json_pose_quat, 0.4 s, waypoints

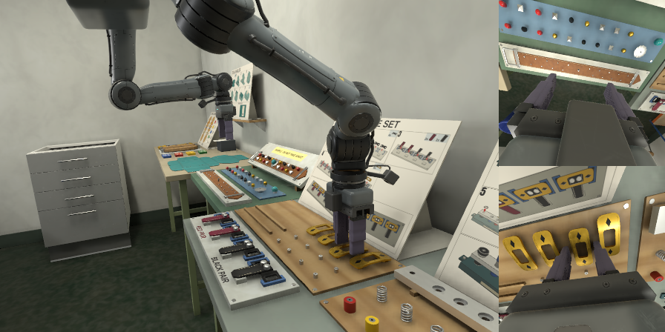R 406 -421 831, 0 0 -100, -4 -100 0, 43. L 351 303 1003, 0 0 -100, 0 -100 0, 94. Base. Camera 28 -943 1130, 31 93 -20, 94 -33 -7
{"right": {"position": [0.406, -0.421, 0.831], "rotation": [0.001, 1.000, -0.021, -0.001], "gripper": 0.043}, "left": {"position": [0.351, 0.303, 1.003], "rotation": [0.000, -1.000, 0.000, 0.000], "gripper": 0.094}, "base": [0.000, 0.000, 0.000]}

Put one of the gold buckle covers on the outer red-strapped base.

{"right": {"position": [0.405, -0.421, 0.828], "gripper": 0.022}, "left": {"position": [0.350, 0.303, 1.002]}}
